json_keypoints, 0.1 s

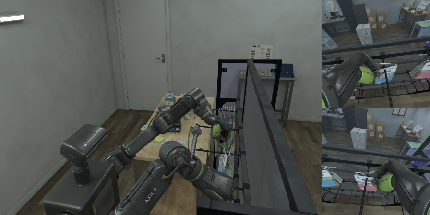R 567 -91 561, 8 46 -88, 97 -22 -2, 0, tips 15 40 124, 23 51 125, 6 53 125, -10 43 56, -22 42 51. L 561 141 560, 9 -46 -89, -96 -26 4, 0, tips 15 -40 124, 24 -52 125, 6 -52 125, -10 -43 56, -22 -42 51. Base. Camera 566 -673 1091, -26 88 -40, 96 26 -4
{"right": {"points": [557.0, -146.2, 667.4, 557.3, -88.4, 561.7, 576.8, -92.9, 561.2], "thumb": [15.3, 40.0, 123.8], "index": [23.4, 51.3, 124.9], "middle": [5.5, 52.8, 125.0], "ring": [-10.4, 43.2, 55.7], "little": [-21.9, 41.6, 50.9]}, "left": {"points": [550.5, 195.4, 666.3, 551.4, 138.1, 560.4, 570.7, 143.4, 559.5], "thumb": [15.3, -40.0, 123.9], "index": [23.9, -51.6, 125.3], "middle": [6.1, -51.7, 125.1], "ring": [-10.5, -43.1, 55.7], "little": [-22.0, -42.1, 51.0]}, "base": [0.0, 0.0, 0.000]}

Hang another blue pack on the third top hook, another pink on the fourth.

{"right": {"points": [557.3, -147.3, 667.3, 557.7, -89.5, 561.7, 577.1, -94.0, 561.2], "thumb": [17.5, 50.4, 120.0], "index": [22.4, 46.6, 123.1], "middle": [5.3, 47.8, 122.5], "ring": [-10.2, 42.7, 55.7], "little": [-21.4, 41.5, 50.9]}, "left": {"points": [550.4, 195.2, 666.4, 551.3, 137.9, 560.5, 570.5, 143.2, 559.7], "thumb": [16.7, -50.9, 119.9], "index": [22.5, -46.4, 123.3], "middle": [5.6, -47.1, 122.1], "ring": [-10.7, -43.3, 55.4], "little": [-21.2, -41.3, 51.6]}, "base": [0.1, -0.1, 0.000]}
